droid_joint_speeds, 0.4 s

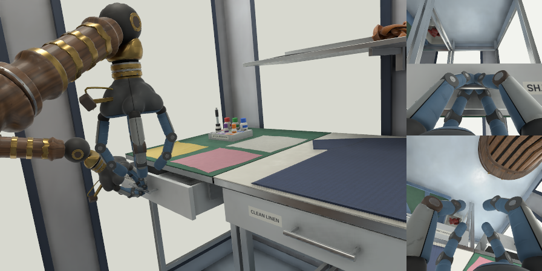R joints -57 -24 40 135 17 -115 -40, 379 -220 929, 0 0 -100, 41 91 0, 55, tips 0 -37 179, 37 0 179, 0 37 179, -37 0 179. L joints -23 -18 11 94 -11 -32 -26, 581 207 719, 71 -1 -70, -48 72 -50, 1, tips 0 11 177, 8 0 178, 0 -10 178, -9 0 179. Torso joints 518. Base. Camera 98 -784 1083, 62 76 -17, 76 -64 -11

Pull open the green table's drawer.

[0.00, 0.00, 0.00, 0.00, 0.00, 0.00, 0.00, 0.72, 0.000, 0.000, 0.000, 0.000, 0.000, 0.000, 0.000, 0.000, 0.000, 0.000, 0.000, 0.000, 0.07, -0.20, -0.12, 0.14, -0.11, 0.05, 0.13, 1.00, 0.000, 0.000, 0.000, 0.000, 0.000, 0.000, 0.000, 0.000, 0.000, 0.000, 0.000, 0.000, 0.000, -0.001, 0.000, 0.001]
